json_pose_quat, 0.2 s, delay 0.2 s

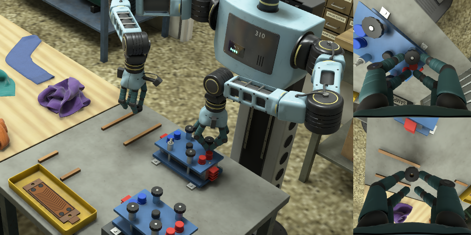R 437 -188 146, -1 0 -100, 92 38 -1, 24, tips 19 -20 131, 19 20 131, -19 12 129, -19 -13 129. L 361 73 111, 0 0 -100, -62 78 0, 28, tips 19 22 131, 19 -22 131, -19 -8 126, -19 9 126. Base. Camera 1441 819 1125, -63 -52 -58, -68 73 9
{"right": {"position": [0.437, -0.188, 0.146], "rotation": [0.002, -0.555, -0.832, 0.003], "gripper": 0.024, "thumb": [0.019, -0.020, 0.131], "index": [0.019, 0.020, 0.131], "middle": [-0.019, 0.012, 0.129], "ring": [-0.019, -0.013, 0.129]}, "left": {"position": [0.361, 0.073, 0.111], "rotation": [0.002, 0.331, -0.944, 0.000], "gripper": 0.028, "thumb": [0.019, 0.022, 0.131], "index": [0.019, -0.022, 0.131], "middle": [-0.019, -0.008, 0.126], "ring": [-0.019, 0.009, 0.126]}, "base": [0.000, 0.000, 0.000]}

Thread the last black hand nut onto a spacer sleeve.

{"right": {"position": [0.437, -0.187, 0.146], "rotation": [0.002, -0.555, -0.832, 0.004], "gripper": 0.008, "thumb": [0.019, -0.010, 0.128], "index": [0.020, 0.003, 0.125], "middle": [-0.019, 0.005, 0.126], "ring": [-0.019, -0.006, 0.126]}, "left": {"position": [0.343, 0.079, 0.111], "rotation": [0.002, 0.766, -0.643, 0.001], "gripper": 0.033, "thumb": [0.019, 0.025, 0.131], "index": [0.019, -0.026, 0.131], "middle": [-0.019, -0.022, 0.130], "ring": [-0.019, 0.022, 0.130]}}
